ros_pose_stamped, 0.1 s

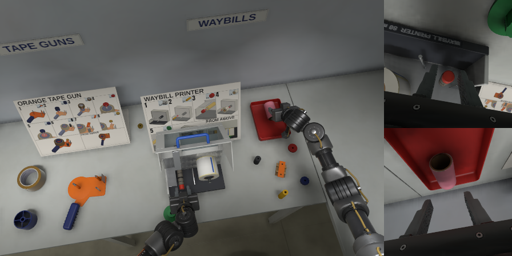R 751 -460 117, 65 -17 -74, 25 97 0, 56. L 594 75 71, 72 -19 -67, 25 97 0, 36. Camera 300 134 1293, 40 -16 -90, -40 -92 -2
right_pose: {position: {x: 0.7507, y: -0.4601, z: 0.1167}, orientation: {x: 0.117, y: 0.926, z: -0.045, w: 0.356}}
right_gripper: {position: 0.0558}
left_pose: {position: {x: 0.5940, y: 0.0753, z: 0.0708}, orientation: {x: 0.116, y: 0.906, z: -0.051, w: 0.404}}
left_gripper: {position: 0.0364}

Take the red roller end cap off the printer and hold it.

right_pose: {position: {x: 0.7505, y: -0.4599, z: 0.1169}, orientation: {x: 0.117, y: 0.926, z: -0.045, w: 0.356}}
left_pose: {position: {x: 0.5965, y: 0.0751, z: 0.0685}, orientation: {x: 0.116, y: 0.906, z: -0.051, w: 0.405}}
